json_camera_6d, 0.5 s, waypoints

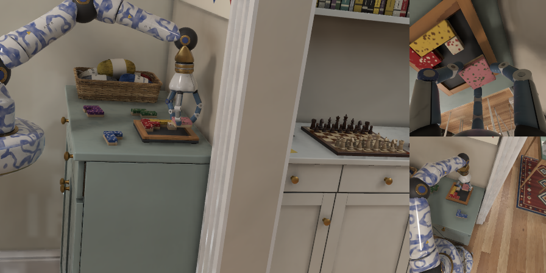R -73 -58 1792, -6 97 25, 74 21 -64, 58, tips 0 -38 147, 29 17 146, -33 20 147. Base. Camera 541, 12 -95 -29
{"arm": {"position": [-0.073, -0.058, 1.792], "rotation": [0.670, -0.148, 0.727, 0.740, 0.208, -0.640], "gripper": 0.058, "thumb": [0.000, -0.038, 0.147], "index": [0.029, 0.017, 0.146], "middle": [-0.033, 0.020, 0.147]}, "base": [0.000, 0.000, 0.000]}

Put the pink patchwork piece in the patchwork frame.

{"arm": {"position": [-0.071, -0.050, 1.786], "rotation": [0.695, -0.134, 0.707, 0.717, 0.205, -0.666], "gripper": 0.043, "thumb": [0.000, -0.033, 0.146], "index": [0.025, 0.014, 0.145], "middle": [-0.026, 0.016, 0.145]}, "base": [0.000, 0.000, 0.000]}
